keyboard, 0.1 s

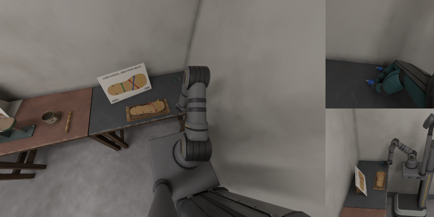R 216 730 522, -6 70 71, 100 0 9, 0, tips 14 31 104, 14 45 105, 5 37 62. Base. Camera 741, 0 86 51, 100 0 0

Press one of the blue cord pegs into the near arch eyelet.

> middle 1 0 -1
